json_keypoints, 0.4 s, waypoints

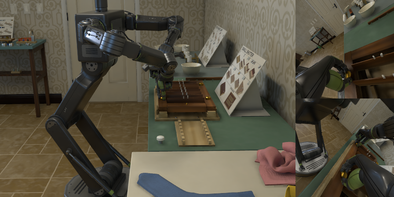R 375 -158 66, -1 1 -100, -38 93 1, 14, tips 8 32 123, 24 59 125, 6 64 126, -10 43 56, -22 42 51. L 306 86 66, -1 1 -100, 57 -82 -2, 14, tips 22 -31 124, 24 -64 125, 6 -55 124, -10 -43 56, -22 -42 51. Base. Camera 766 -1798 588, -26 92 -30, 96 27 -2
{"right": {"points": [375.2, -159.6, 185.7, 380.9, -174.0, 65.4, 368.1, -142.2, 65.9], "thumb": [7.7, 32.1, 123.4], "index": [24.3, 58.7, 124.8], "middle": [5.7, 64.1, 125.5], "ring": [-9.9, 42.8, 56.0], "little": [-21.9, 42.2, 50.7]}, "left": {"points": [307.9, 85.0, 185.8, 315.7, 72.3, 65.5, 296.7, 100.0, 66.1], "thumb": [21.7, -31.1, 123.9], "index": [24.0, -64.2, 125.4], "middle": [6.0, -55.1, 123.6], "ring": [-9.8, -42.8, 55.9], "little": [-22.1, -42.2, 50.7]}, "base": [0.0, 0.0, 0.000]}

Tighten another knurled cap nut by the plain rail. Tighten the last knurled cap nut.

{"right": {"points": [376.0, -159.7, 185.6, 378.2, -167.0, 65.5, 373.8, -147.0, 65.9], "thumb": [22.5, 58.2, 113.3], "index": [21.9, 48.1, 120.8], "middle": [5.0, 48.4, 118.6], "ring": [-9.9, 43.2, 56.0], "little": [-21.6, 42.2, 50.6]}, "left": {"points": [309.0, 86.8, 186.5, 313.2, 79.5, 66.4, 304.5, 98.2, 66.7], "thumb": [15.2, -55.6, 114.5], "index": [21.7, -46.5, 119.5], "middle": [6.0, -51.7, 122.6], "ring": [-9.9, -42.9, 55.8], "little": [-21.5, -41.4, 51.4]}, "base": [0.2, 0.0, 0.000]}
